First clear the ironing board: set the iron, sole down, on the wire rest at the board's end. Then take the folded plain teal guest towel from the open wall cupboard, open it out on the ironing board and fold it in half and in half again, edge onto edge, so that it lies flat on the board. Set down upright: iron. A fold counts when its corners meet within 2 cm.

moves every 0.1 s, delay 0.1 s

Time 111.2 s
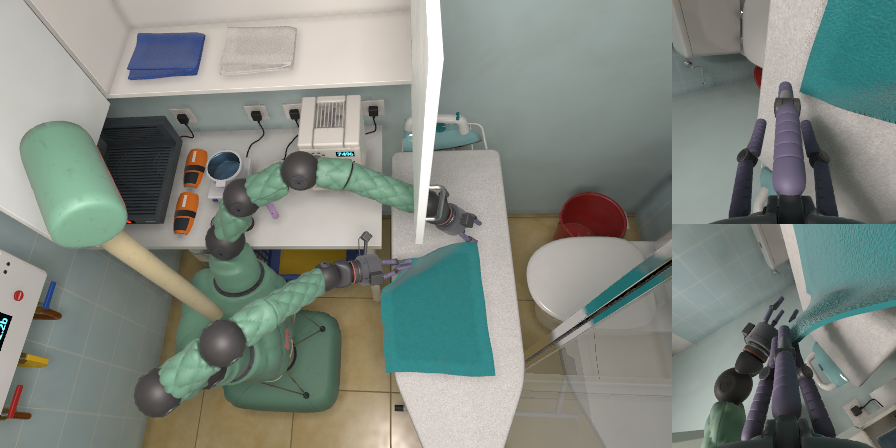C564 R511816369592531523473594480007e404749302 L561830398560580496435546439061e444746412

R499498499 L494504504490511494500
L494504504491510495500
L494504503491510495500e497512513
L494504502491512495500
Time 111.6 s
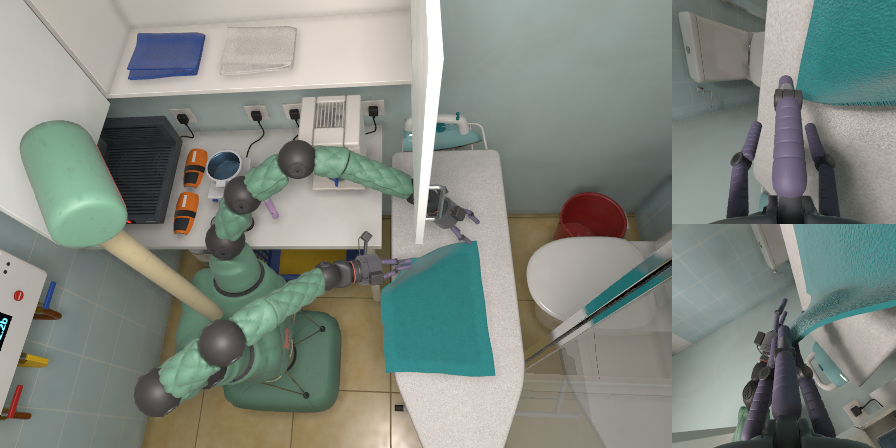C564 R511816369592531523473594480007e404749302 L559832400563574477430543443066e442747419

L494504501490513494500
L493504500488514493500
L492506500487514493500
L492508499485514493500
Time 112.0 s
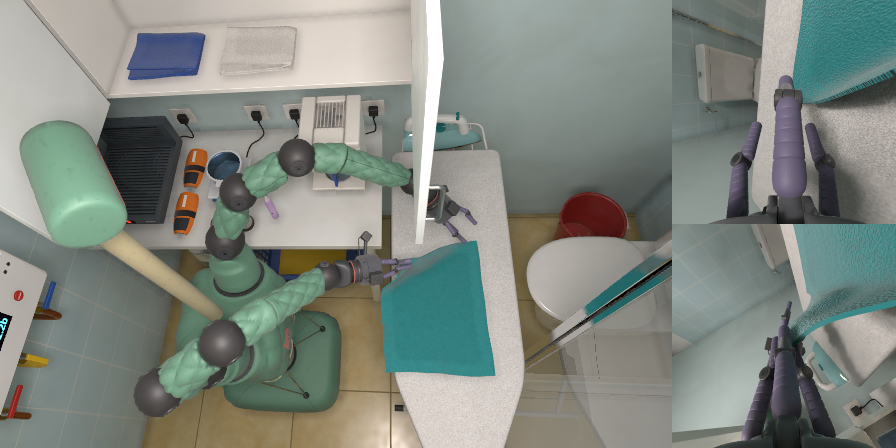C564 R511816369592531523473594480007e404749302 L557835400563567461425541449066e441751422

L491510498484514494500
L490511496483513495500
L491511495484513496500
L492509494486511496500
